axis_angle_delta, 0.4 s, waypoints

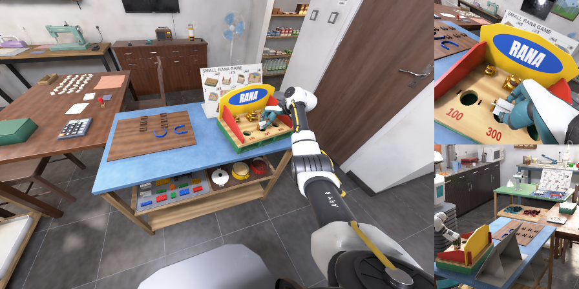R 630 -459 900, 0 29 -96, 99 13 4, 3, tips 15 33 125, 16 57 125, 7 45 62, -10 43 56, -22 42 51. Base. Head -17 41. Camera 118 -30 1375, 66 -22 -72, -30 -95 2

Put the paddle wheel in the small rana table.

position: 0.0 0.0 -0.4; rotation: 0.09 0.07 0.99 0.5; gripper: 0.4; thumb: 0.0 -0.2 0.0; index: 0.0 0.2 0.0; middle: 0.0 0.0 0.0; ring: 0.0 0.0 0.0; little: 0.0 0.0 0.0
base: 0.0 0.0 0.0
